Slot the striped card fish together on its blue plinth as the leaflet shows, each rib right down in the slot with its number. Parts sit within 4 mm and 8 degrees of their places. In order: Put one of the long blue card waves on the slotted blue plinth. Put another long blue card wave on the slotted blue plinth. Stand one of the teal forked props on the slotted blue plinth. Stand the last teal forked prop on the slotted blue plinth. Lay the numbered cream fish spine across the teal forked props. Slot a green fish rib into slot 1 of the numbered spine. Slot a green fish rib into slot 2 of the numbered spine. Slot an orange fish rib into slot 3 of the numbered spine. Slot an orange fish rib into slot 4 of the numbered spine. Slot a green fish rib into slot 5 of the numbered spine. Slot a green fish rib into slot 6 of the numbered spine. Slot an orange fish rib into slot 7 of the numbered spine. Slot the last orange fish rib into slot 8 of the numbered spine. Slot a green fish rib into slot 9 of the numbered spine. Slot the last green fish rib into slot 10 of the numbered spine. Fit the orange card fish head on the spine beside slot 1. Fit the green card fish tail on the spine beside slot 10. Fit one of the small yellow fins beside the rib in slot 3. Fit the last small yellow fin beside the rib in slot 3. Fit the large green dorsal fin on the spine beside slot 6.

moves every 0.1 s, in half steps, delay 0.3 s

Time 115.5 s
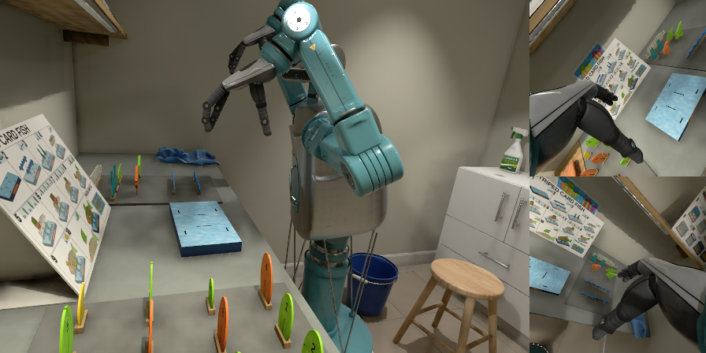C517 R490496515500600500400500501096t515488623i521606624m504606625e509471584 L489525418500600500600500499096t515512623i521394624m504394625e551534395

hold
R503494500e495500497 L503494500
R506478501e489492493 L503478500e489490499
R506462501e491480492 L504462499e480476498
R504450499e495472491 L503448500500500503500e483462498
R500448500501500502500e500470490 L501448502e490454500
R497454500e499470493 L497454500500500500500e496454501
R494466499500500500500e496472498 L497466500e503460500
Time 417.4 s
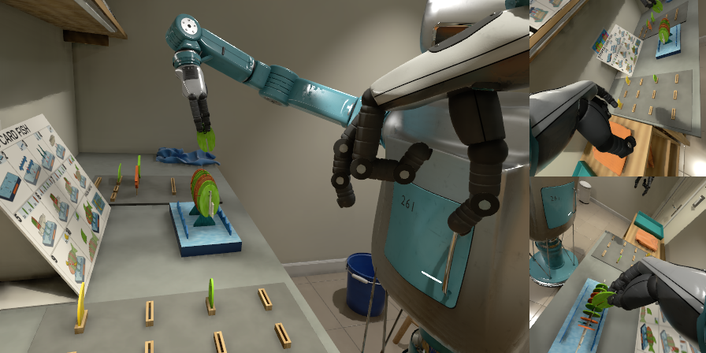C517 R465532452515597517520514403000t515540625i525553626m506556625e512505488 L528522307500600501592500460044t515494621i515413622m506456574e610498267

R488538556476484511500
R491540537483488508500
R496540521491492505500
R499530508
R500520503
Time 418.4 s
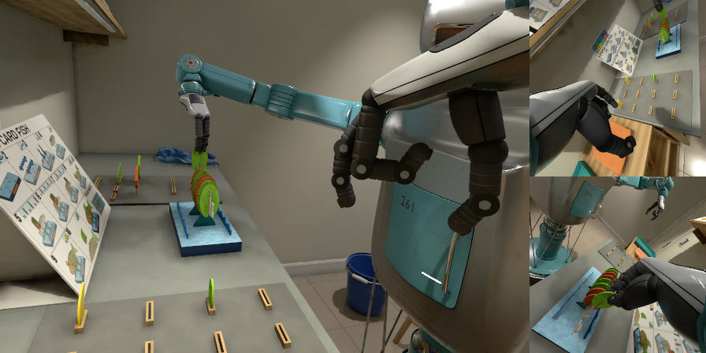C517 R461547467503600494535494407000t515540625i525553626m506556625e516515497 L528522307500600501592500460044t515494621i515413622m506456574e610498267

R500500500500506500500
R501502502500512500500
R501504504500518500500
R500506503499518498500
R500512500497514500500
R500518500
R501526502
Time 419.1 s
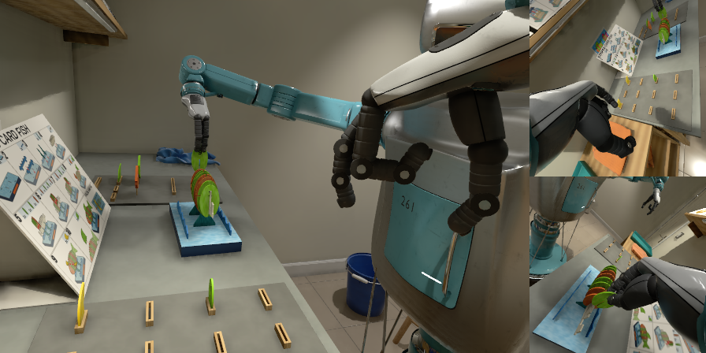C517 R461548468503600494525494403000t515540625i525553626m506556625e518516500 L528522307500600501592500460044t515494621i515413622m506456574e610498267

R500530500
R500526500
R500518500
R500510500
hold
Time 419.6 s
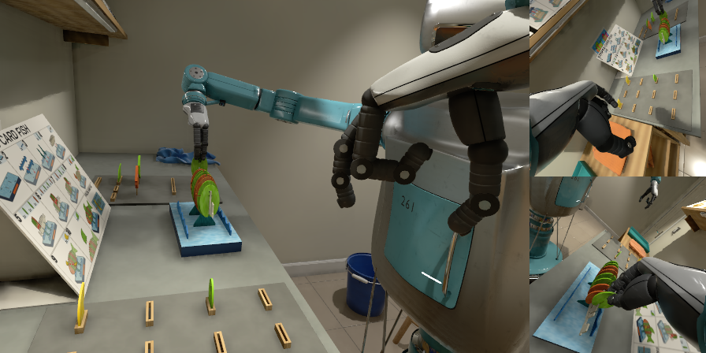C517 R461554468502600493522493403000t515540625i525553626m506556625e520519502 L528522307500600501592500460044t515494621i515413622m506456574e610498267

hold
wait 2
R497502500502500496500
R494504499502500493500
R492504496503502490500
R493506498503502490500
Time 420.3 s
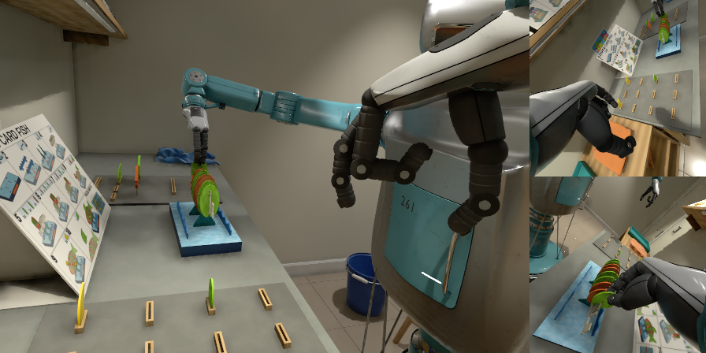C517 R461555468503600493522493403000t515540625i525553626m506556625e519520502 L528522307500600501592500460044t515494621i515413622m506456574e610498267

R496506498
R498508497
R500508497
R502506499e502496503
R501506502
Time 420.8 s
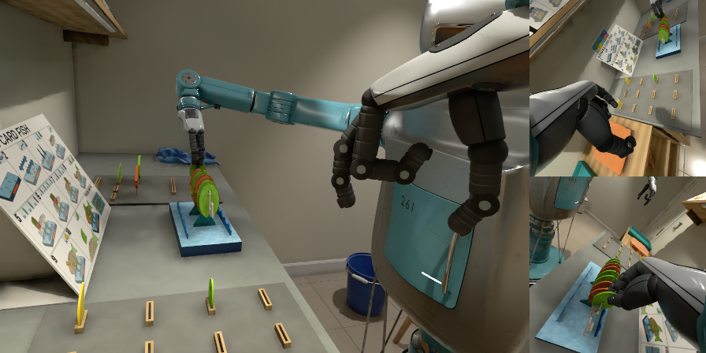C517 R460557467509599495521493402000t515540625i525553626m506556625e516520498 L528522307500600501592500460044t515494621i515413622m506456574e610498267

R502504503498500504500
R505506503496500508500
R508504504496500511500
hold
R503500500498500504500
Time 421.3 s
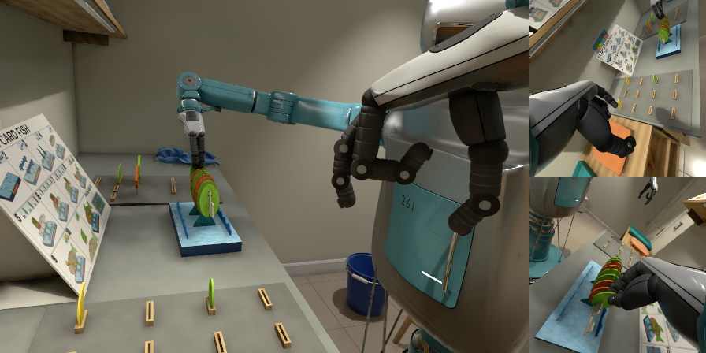C517 R461558467506600494521493403000t515540625i525553626m506556625e518520500 L528522307500600501592500460044t515494621i515413622m506456574e610497267

hold
hold
hold
R500504500t500503499i499498499m500499499
R500510500t501500500i500499500m500499500
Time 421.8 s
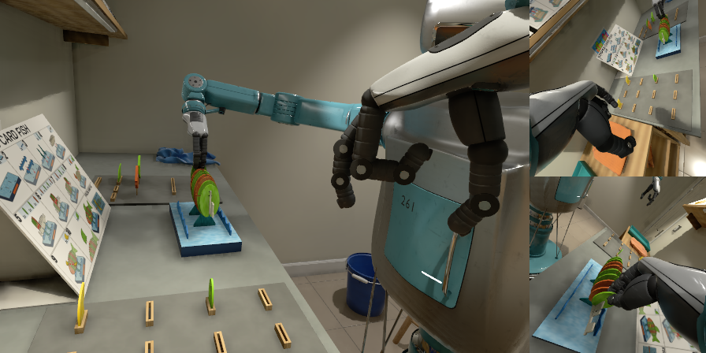C517 R461559467502600492521492403000t515540625i525553626m506556625e520521503 L528522307500600501592500460044t515494621i515413622m506456574e610497267

R500510500t500499500i500501500m500501500
R498504501t500498500i500502500m500502500
R500496503t500498500i500503500m500503500
R500488503t500497500i500504500m500503500
R500484503t500495500i500507500m500505500
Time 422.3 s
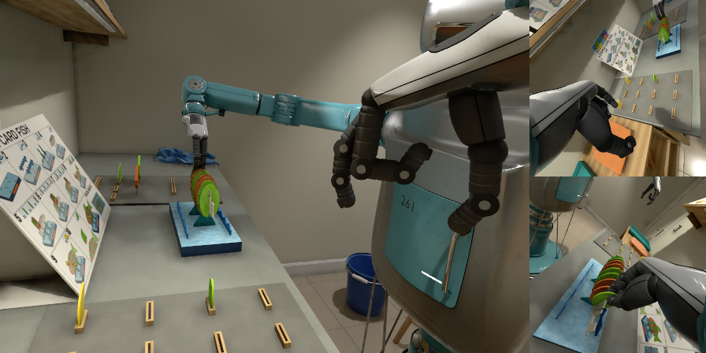C517 R461560467502600492521492403002t515538625i525553626m507556626e520521503 L528522307500600501592500460044t515494621i515413622m506456574e610497267

R498482501i499505499m500502500
R500488500t500498499
R500492500m500499500
hold
hold
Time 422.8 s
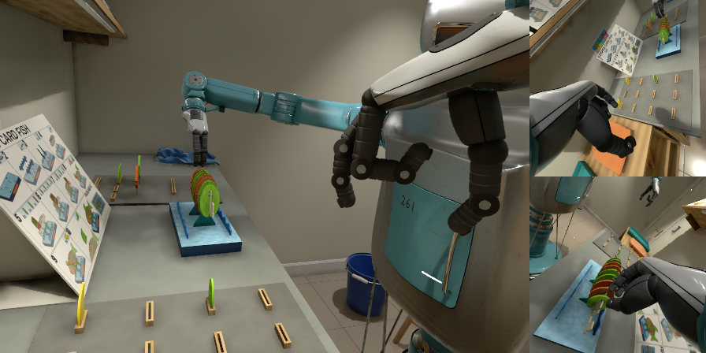C517 R461557468502600492521492403013t515533625i524560626m507561625e520520503 L528522307500600501592500460044t515494621i515413622m506456574e610497267

Ri500499500
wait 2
R502494496500502500500t500495500i500505500m500505500
R504486489500506500500
R508480471500514500500
R511478453502522499500
R517480435502530499500
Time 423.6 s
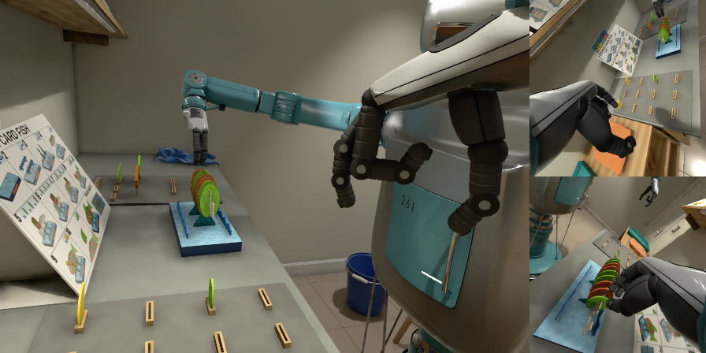C517 R461556467502600492520492402017t515531624i524563625m507563625e520520503 L528522307500600501592500460044t515494621i515413622m506456574e610497267

R520482423500534500500e526490526
R524486417498536501500
R524486415498538501500
R524490415497538500500
R522492416499536498500
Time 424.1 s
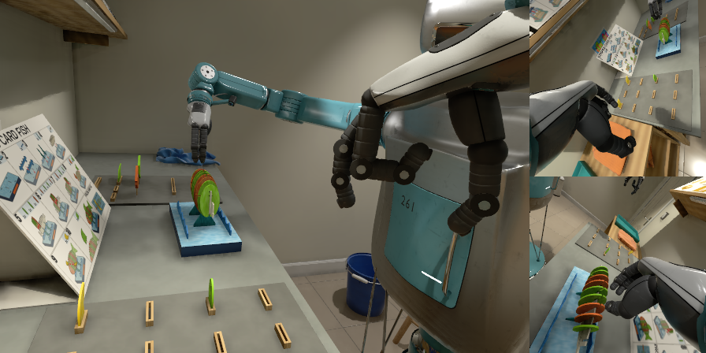C517 R465551452501600493496493400022t515528624i524565625m507565625e525518509 L528522307500600501592500460044t515494621i515413622m506456574e610498267

R522496416500536500500
R522498416500538500500
R522500416498538501500
R522500416498538501500e475482471
R522500416500538500500e468476459
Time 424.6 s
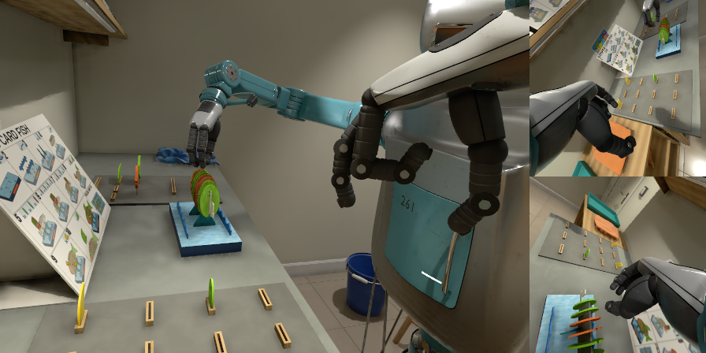C517 R470549432499600494467494406022t515528624i524565625m507565625e525517508 L528522307500600500592500460044t515494621i515413622m506456574e610498267

R522500416499538498500
R522508416499538498500
R524520417500538500500
R522536416500536500500
R521552417500536500500
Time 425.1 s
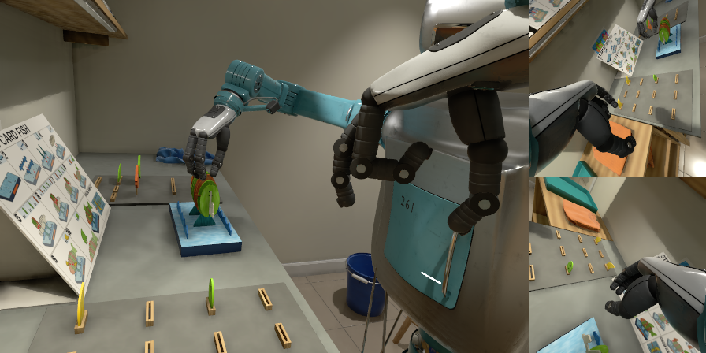C517 R476549408496600495435494425022t515528624i524565625m507565625e515512496 L528522307500600500592500460044t515494621i515413622m506456574e610498267

R522562419500538500500e462510400
R522566419500538500500
R520566423500534500500
R518568429500530500500
R513566449498524501500
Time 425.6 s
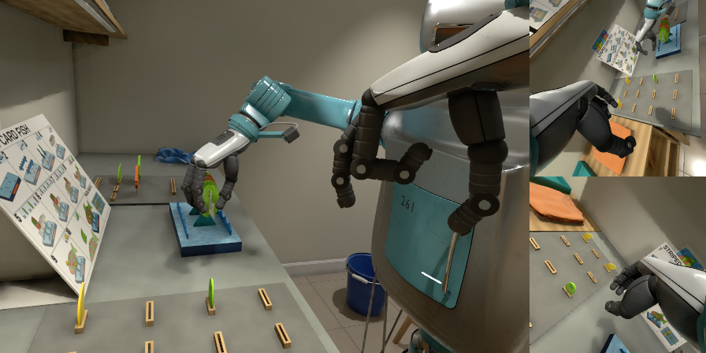C517 R482561386495600497413495450022t515528624i524565625m507565625e504513471 L528522307500600500592500460044t515494621i515413622m506456574e610497267

R509558467498516501500
R503544485e500520474
R499528496
R500514500
R500506500500500500500
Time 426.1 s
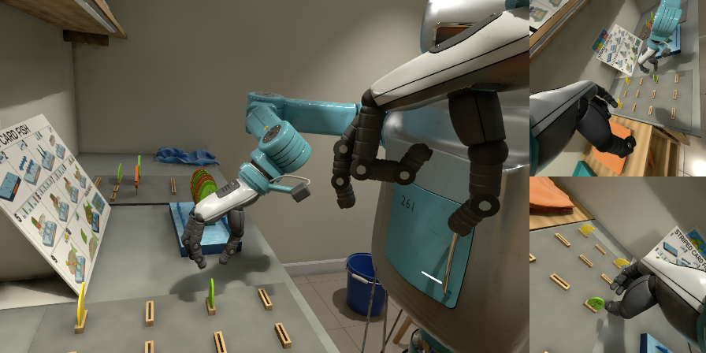C517 R485577372495600498405495470022t515528624i524565625m507565625e502522453 L528522307500600500592500460044t515494621i515413622m506456574e610497267

hold
hold
hold
R498504501t501505500i500495500m500495500
R498510501
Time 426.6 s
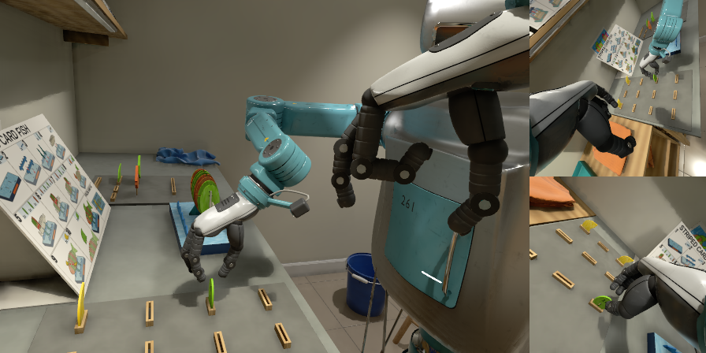C517 R485580372495600498405494470022t515528624i524565625m507565625e502523453 L528522307500600501592500460044t515494621i515413622m506456574e610497267

R498518501501500502500i500495500m500494500
R500522500t500504500i500495500m500494500
R500520500i500495500m500494500
R497514500t500503500i500494500m500494500
Rt500504500i500494500m500494500
R500502500t500504500i500495499
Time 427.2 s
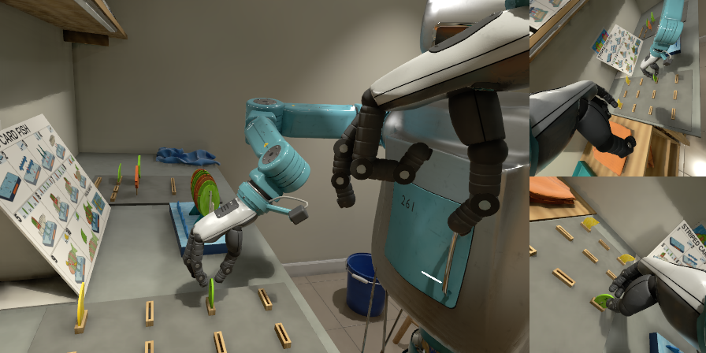C517 R485584372494600499405494470009t515534624i524558626m507557626e502525453 L528522307500600501592500460044t515494621i515413622m506456574e610497267

Rt500501500m500499499
Rt500503499m499498498
hold
Rt500505499m500497499
Ri499498500
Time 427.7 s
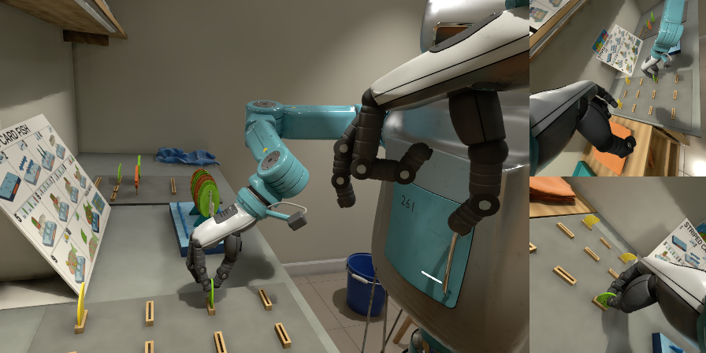C517 R485585372494600499405494470001t515536625i524552625m507552626e502526452 L528522307500600501592500460044t515494621i515413622m506456574e610497267

hold
hold
hold
R500496500
R500492500
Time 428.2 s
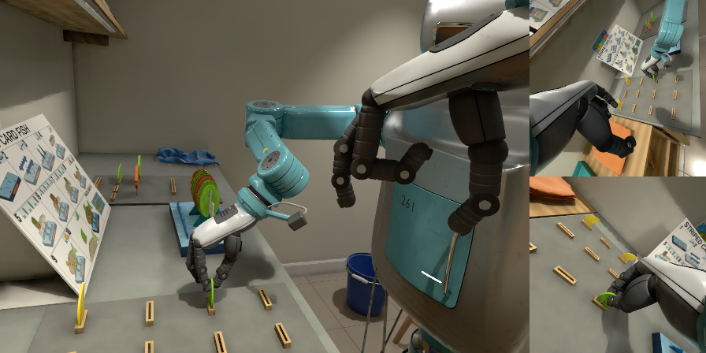C517 R485585372494600499405494470000t515537625i524552626m507552626e502526453 L528522307500600501592500460044t515494621i515413622m506456574e610497267

R500482500
R500472500500498500500
R498458501500496500500
R497448505500492500500e500466516
R495438509500484500500e500458528
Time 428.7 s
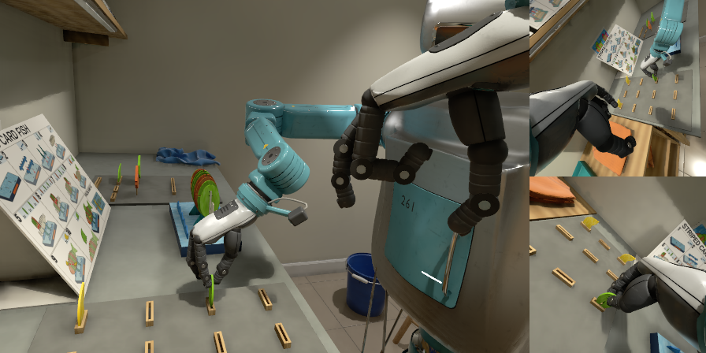C517 R485581372494600499405494470000t515537625i524552626m507552626e502524453 L528522307500600501592500460044t515494621i515413622m506456574e610497267

R491434515500476500500e502460542
R488434520500470500500e505464552
R487432523500466500500
R487434523499464498500
R485434522499464498500
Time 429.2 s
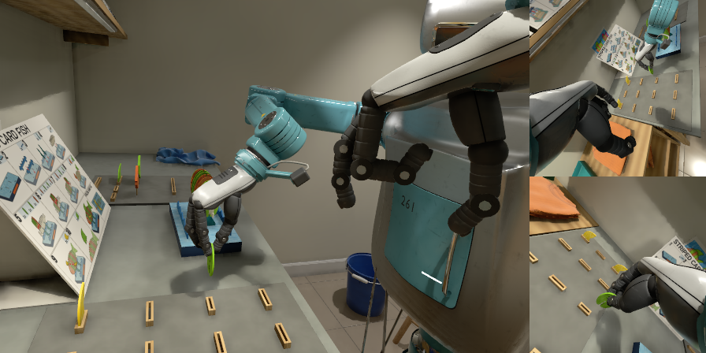C517 R483566375494600498411493454000t515537625i524552626m507552626e503514461 L528522307500600501592500460044t515494621i515413622m506456574e610497267

R483434524500464500500
R485432522500464500500
R486436521500466500500
R488444520500468500500
R491458515500476500500
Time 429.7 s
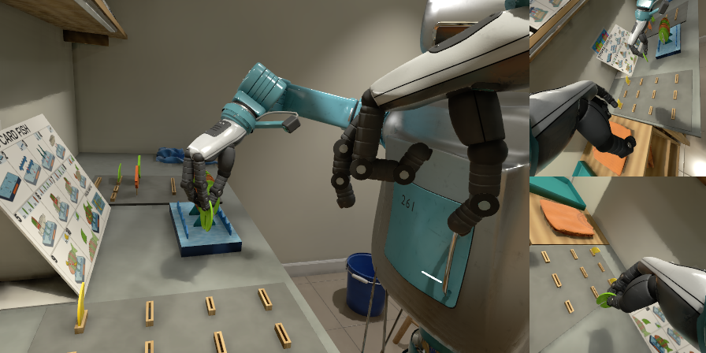C517 R479548381495600495431493428000t515537625i524552626m507552626e506508474 L528522307500600501592500460044t515494621i515413622m506456574e610497267

R495472509500484500500
R497486505
hold
hold
hold
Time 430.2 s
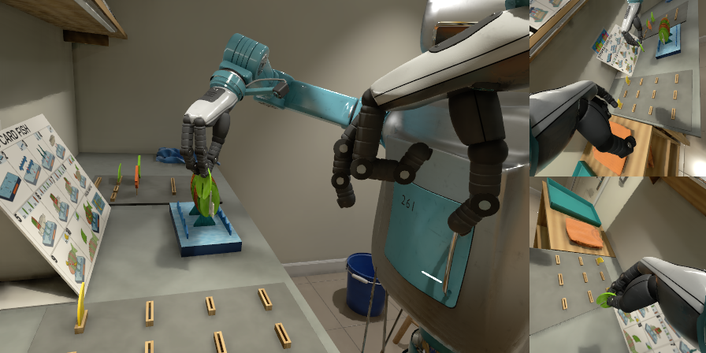C517 R477538385496600494445493417000t515537625i524552626m507552626e507507477 L528522307500600501592500460044t515494621i515413622m506456574e610497267

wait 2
B499496501
B497488504
B495479507
B493471510
B490463512
B488455515
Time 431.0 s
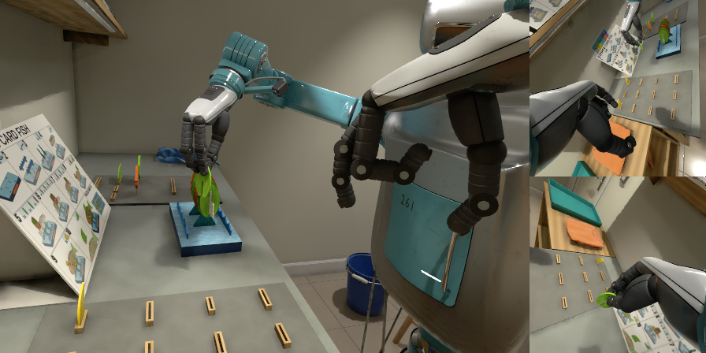C517 R477538386496600495446494416000t515537625i524552626m507552626e506507481 L528522310500600501592500461044t515494621i515413622m506456574e611497271

B487449517
B486444518
B485440520
B485436521
B484434522
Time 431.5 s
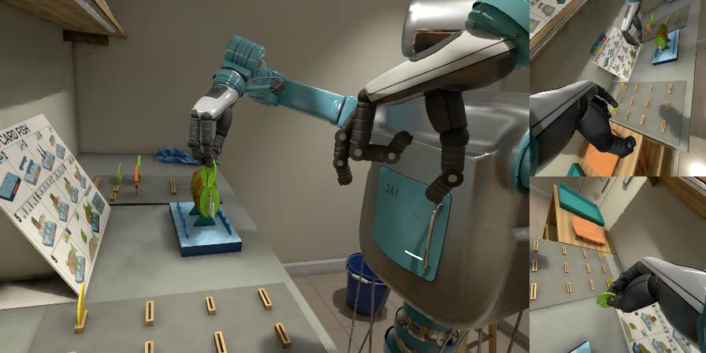C517 R477538403497600494450493413000t515537625i524552626m507552626e501506500 L532522329500600501594500466044t515494621i515413622m506456574e618497297

B483433522
B483433522
B484434522
B485436521
B485440520
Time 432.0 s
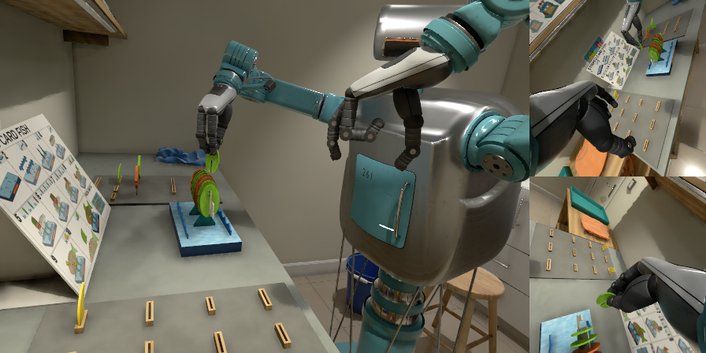C517 R475538429497600494458493410000t515537625i524552626m507552626e491507527 L536522359500600501596500474044t515494621i515413622m506456574e624497335

B486444519
B487449517
B489456515
B491463512
B492470510
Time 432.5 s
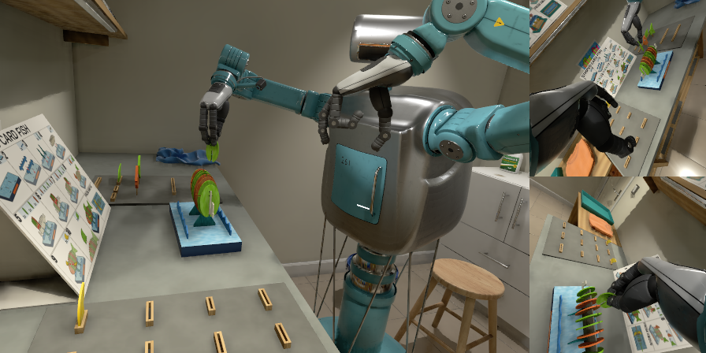C517 R472538452498600494465493407000t515537625i524552626m507552626e480507551 L538522387500600500598500481044t515494621i515413622m506456574e627497368

B494478507
B496487505
hold
hold
hold
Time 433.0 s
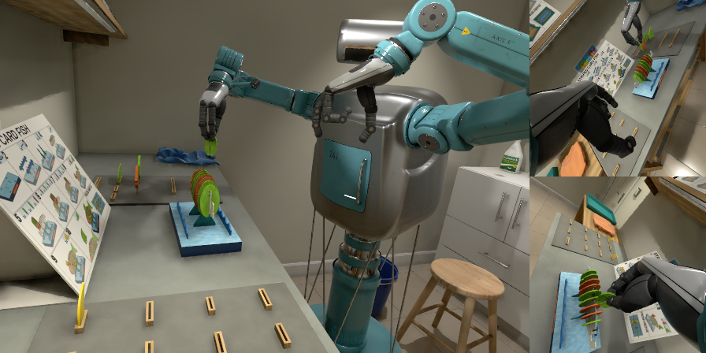C517 R469538464498600494468493405000t515537625i524552626m507552626e474507561 L537522402500600500599500485044t515494621i515413622m506456574e628497384

hold
hold
hold
hold
R497502502500496500500
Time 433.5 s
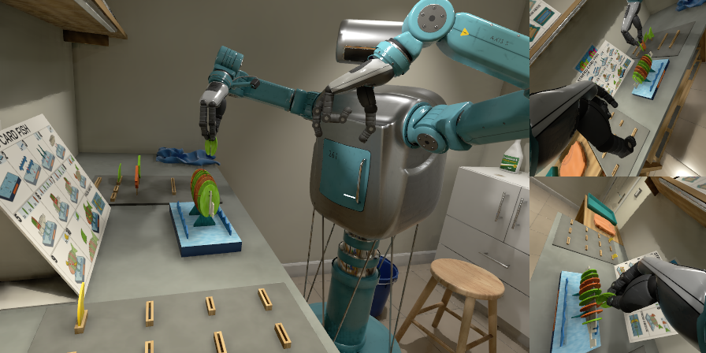C517 R469538464498600494469493405000t515537625i524552626m507552626e474507561 L538522402500600500599500485044t515494621i515413622m506456574e628497384

R495504504500488500500
R491508507500480500500
R486510511500472500500
R484514512500466500500
R483514514500464500500
R483514514500464500500
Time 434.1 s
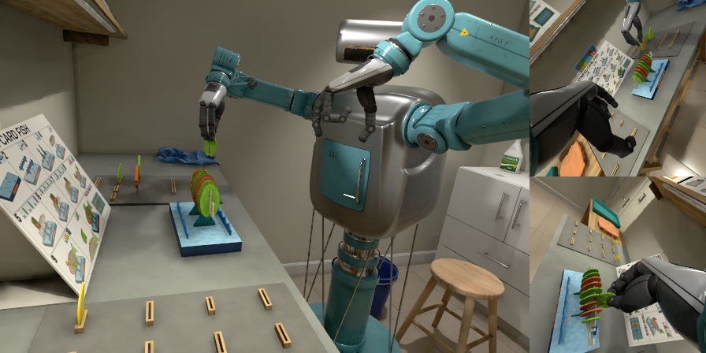C517 R468539465498600494479494403000t515537625i524552626m507552626e474509562 L538522402500600501599500485044t515494621i515413622m506456574e628497384

R483514514500464500500
R483514514500464500500
R484516512500464500500
R486518511502466499500
R487522510502472499500
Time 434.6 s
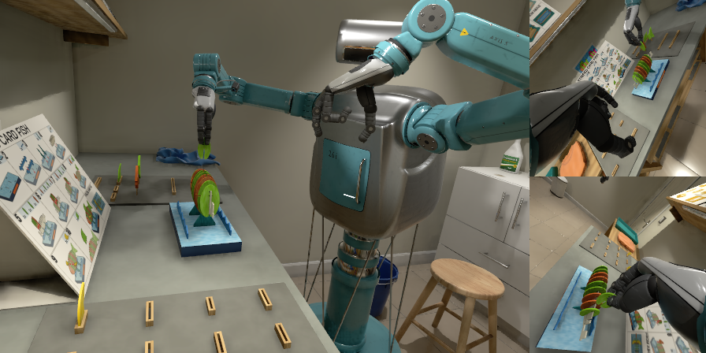C517 R464543468500600493511493401000t515537625i524552626m507552626e473515562 L538522402500600500599500485044t515494621i515413622m506456574e628497384

R492528506501482502500
R495530504501490502500e500508500
R497526502
R498518501
hold
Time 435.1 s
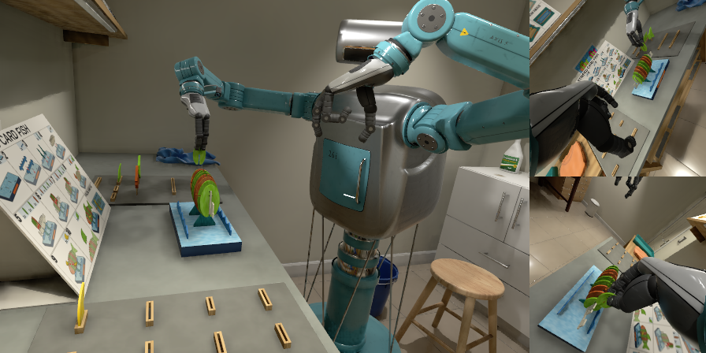C517 R461549471502600494534494406000t515537625i524552626m507552626e473519560 L538522402500600500599500485044t515494621i515413622m506456574e628497384

hold
hold
hold
hold
R499504498500500497500
R497508500499498496500
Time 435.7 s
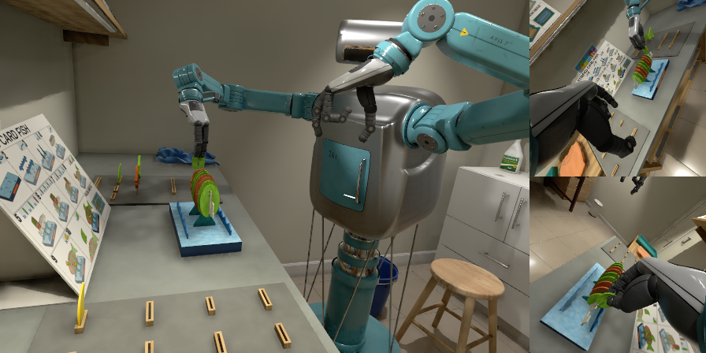C517 R460552471502600495535494407000t515537625i524552626m507552626e473520560 L538522402500600500599500485044t515494621i515413622m506456574e628497384

R497512500501498494500
R497516500
R500524500
R500528500
R498526501
R500520500
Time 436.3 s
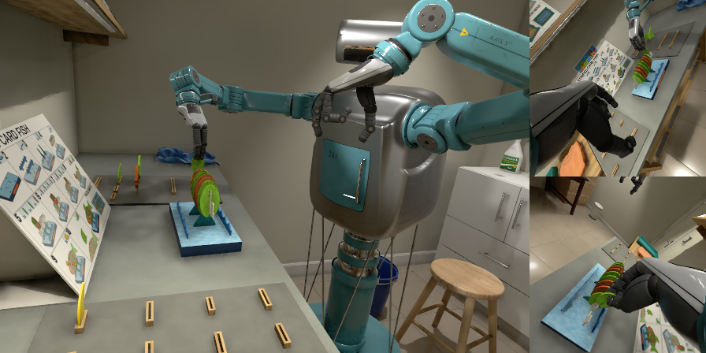C517 R460555471505600495536493407000t515537625i524552626m507552626e473522559 L538522402500600500599500485044t515494621i515413622m506456574e628497384

R500510500
hold
R500500500
hold
hold
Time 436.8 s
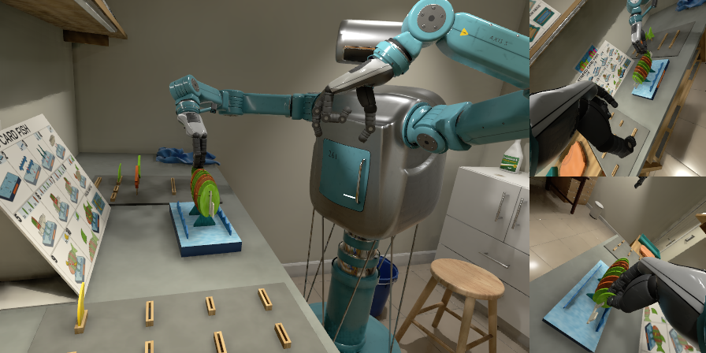C517 R460560471505600495536493407000t515537625i524552626m507552626e473524559 L538522402500600500599500485044t515494621i515413622m506456574e628497384

R497502500502498496500
R493502498504498492500
R495504497504498489500
R495504497504498492500
R498504497
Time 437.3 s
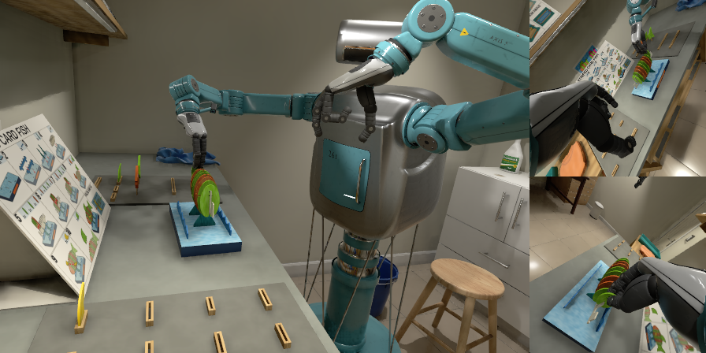C517 R460560471507600496536493407000t515537625i524552626m507552626e473524558 L538522402500600500599500485044t515494621i515413622m506456574e628497384

R499504496
R502506499
R503506500498500504500
R505506503496500511500
R507504505494500512500
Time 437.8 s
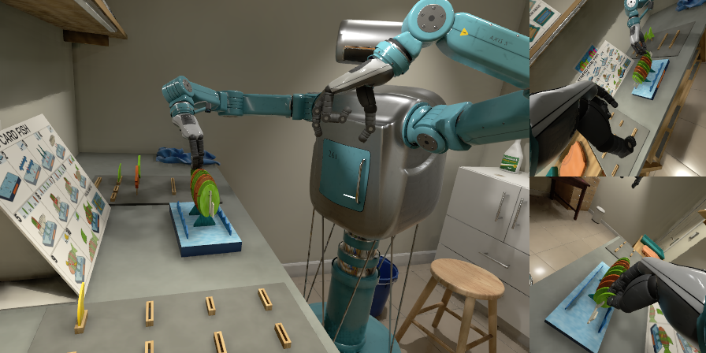C517 R459561470512599498537494407000t515537625i524552626m507552626e473525555 L538522402500600500599500485044t515494621i515413622m506456574e628497384

R505502503496500508500
hold
hold
hold
hold
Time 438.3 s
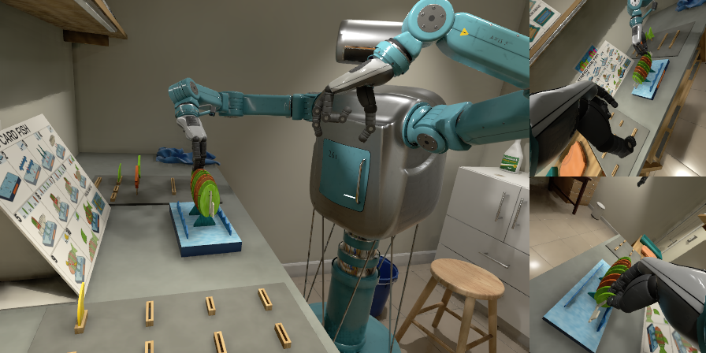C517 R460562471505600495537493407000t515537625i524552626m507552626e473526559 L538522402500600500599500485044t515494621i515413622m506456574e628497384

Rt500502499i500499500m500499500
R500502500t500501500i500499500m500499500
Rt500499500i500501500m500501500
Rt500498500i500503500m500502500
R500496503t500498500i500504501m500503500
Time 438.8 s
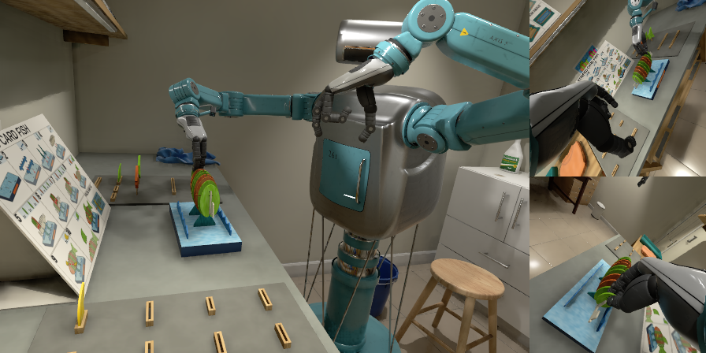C517 R460562471505600495537493408000t515537625i524552626m507552626e473526559 L538522402500600500599500485044t515494621i515413622m506456574e628497384

R498490504t500497500i500503500m500504500
R500484503t500496500i500507500m500508500
R500482500t500499500i500505499m500506500
R500486500e500486500
R500492500
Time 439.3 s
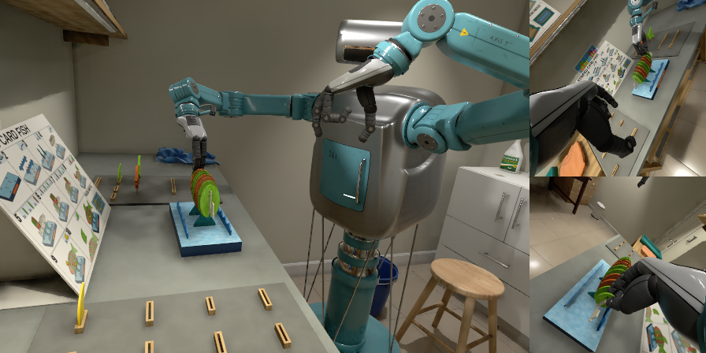C517 R460561471505600495538494408007t515533625i524556626m507556626e473525559 L538522402500600500599500485044t515494621i515413622m506456574e628497384

hold
R500500500
hold
hold
R497492502500502500500t500499500i500501500m499501500
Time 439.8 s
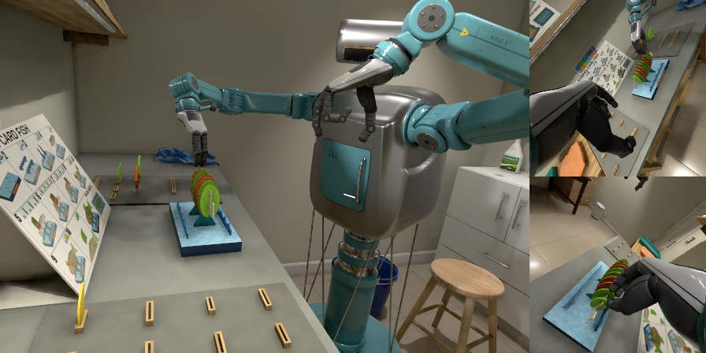C517 R460558471505600495537493408013t515533625i524561626m507561626e473523559 L538522402500600500599500485044t515494621i515413622m506456574e628497384

R492486503500506500500t500495500i500505500m499505500
R483480511500514500500
R474480516500524500500
R466480522500532500500
R462484523500536500500
R460486524501536502500
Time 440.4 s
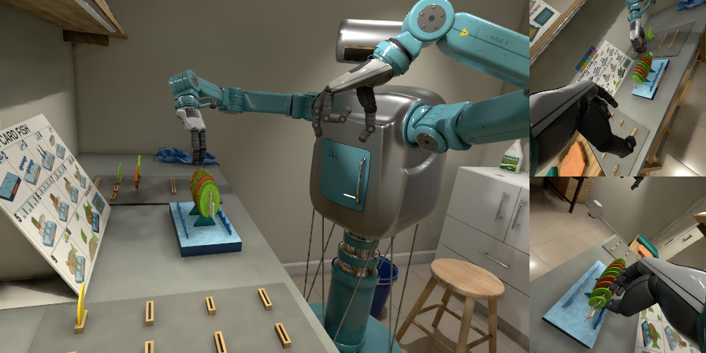C517 R457555473504600495531494405021t515529625i524565626m506565626e473521562 L538522402500600501599500485044t515494621i515413622m506456574e628497384

R459488525501538502500
R459488525500538500500
R460492524500538500500
R459496525501538502500e504484525
R460498524501538502500
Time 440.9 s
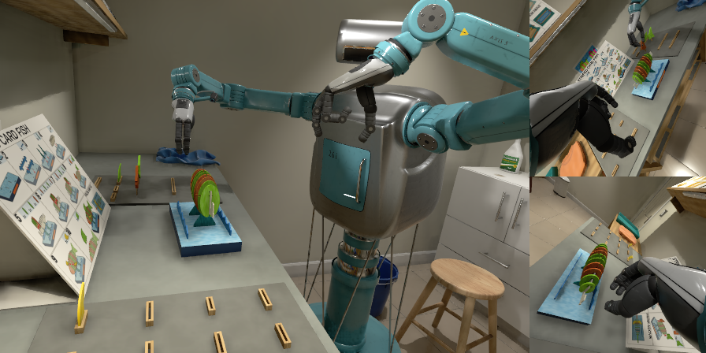C517 R447551479502600494498494400023t515528625i524566626m506566626e474519570 L538522402500600501599500485044t515494621i515413622m506456574e628497384

R459498525498538501500
R459498525498538501500
R459500525501538502500
R459500522501538502500
R460500524501538502500
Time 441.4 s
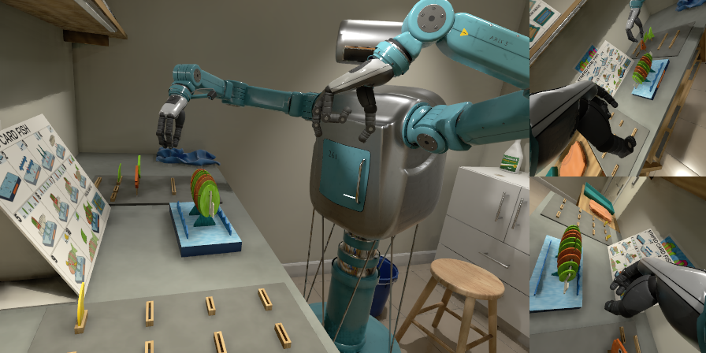C517 R436550486500600494464494407023t515528625i524566626m506566626e475516575 L538522402500600501599500485044t515494621i515413622m506456574e628497384

R459500525501538502500
R459506525500538500500
R460516524500538500500
R460526524501538502500e500500500
R459532522501538502500e500502497
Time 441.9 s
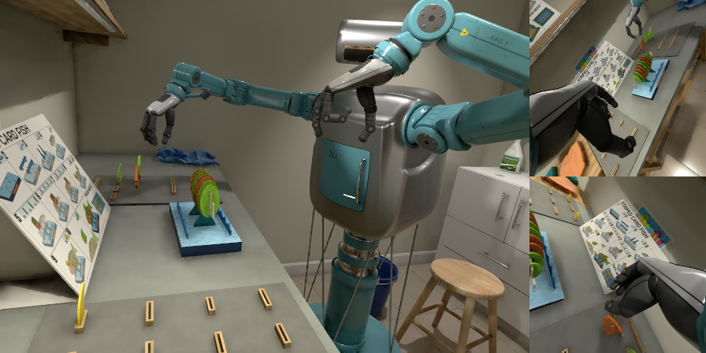C517 R425550492497600495435494424023t515528625i524566626m506566626e475515577 L538522402500600500599500485044t515494621i515413622m506456574e628497384

R459534522501538502500e498504491
R460536524501536502500
R460538524501536502500
R463540521501532502500
R473544514500524500500
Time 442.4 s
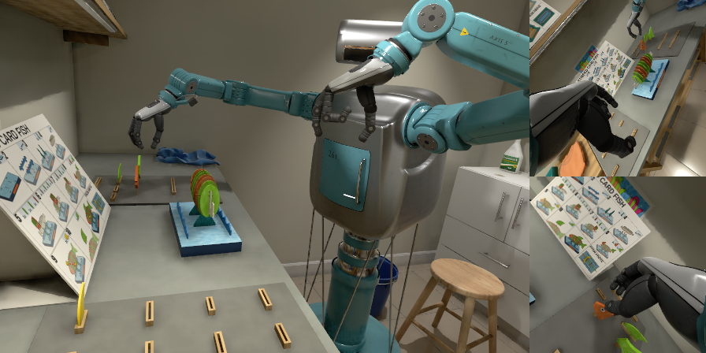C517 R415558499495600497413494451023t515528625i524566626m506566626e475516575 L538522402500600500599500485044t515494621i515413622m506456574e628497384

R482548509500516500500
R490540503
R496528501
R500514500
hold
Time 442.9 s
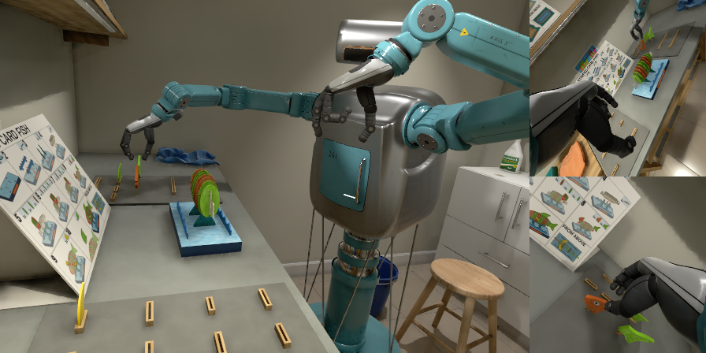C517 R407569503495600498404495472023t515528625i524566626m506566626e474521572 L538522402500600500599500485044t515494621i515413622m506456574e628497384

hold
R500498500500502500500
hold
hold
hold
